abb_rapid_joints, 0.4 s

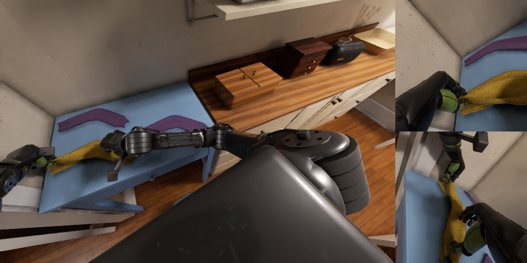R joints 39 10 -64 111 10 -71 38, 429 119 158, 23 19 -95, 75 59 30, 54, tips 15 11 123, 21 79 125, 4 79 125, -13 77 122, -28 79 109. L joints 19 49 -17 119 23 -77 43, 504 323 183, 20 4 -98, -96 -18 -21, 0, tips 14 -36 126, 23 -51 126, 4 -51 127, -12 -47 122, -28 -49 109. Torso joints 413. Base. Camera 80 -36 641, 46 -29 -84, -53 -85 0
T_ROB_R: MoveAbsJ [39.1,9.9,-64.2,110.9,10.2,-70.8,38.1], vmax, fine, tool0;
T_ROB_R: g_MoveTo 53.5;
T_ROB_R: Set_thumb [14.8,10.7,123.2];
T_ROB_R: Set_index [21.1,79.1,125.4];
T_ROB_R: Set_middle [3.8,79.3,124.9];
T_ROB_R: Set_ring [-12.6,76.7,122.1];
T_ROB_R: Set_little [-27.8,79.0,109.2];
T_ROB_L: MoveAbsJ [19.2,48.7,-17.2,118.8,23.3,-77.3,42.6], vmax, fine, tool0;
T_ROB_L: g_MoveTo 0.0;
T_ROB_L: Set_thumb [14.3,-36.4,125.5];
T_ROB_L: Set_index [23.2,-51.3,126.0];
T_ROB_L: Set_middle [4.3,-50.5,126.9];
T_ROB_L: Set_ring [-12.4,-47.4,121.9];
T_ROB_L: Set_little [-27.6,-49.2,108.7];
Set_torso [412.6];
Set_base [0.0,0.0,0.0];

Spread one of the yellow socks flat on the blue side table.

T_ROB_R: MoveAbsJ [39.3,9.4,-64.2,109.6,10.1,-70.1,37.9], vmax, fine, tool0;
T_ROB_R: g_MoveTo 27.4;
T_ROB_R: Set_thumb [15.7,28.4,123.2];
T_ROB_R: Set_index [21.1,69.2,124.6];
T_ROB_R: Set_middle [3.8,71.8,124.8];
T_ROB_R: Set_ring [-12.6,69.4,122.1];
T_ROB_R: Set_little [-27.9,72.1,109.2];
T_ROB_L: MoveAbsJ [19.2,48.2,-17.4,115.7,23.0,-74.4,41.5], vmax, fine, tool0;
T_ROB_L: Set_thumb [16.6,-59.5,116.9];
T_ROB_L: Set_index [20.4,-39.5,121.3];
T_ROB_L: Set_middle [4.8,-42.6,122.7];
T_ROB_L: Set_ring [-12.4,-47.3,121.9];
T_ROB_L: Set_little [-27.6,-49.7,109.2];
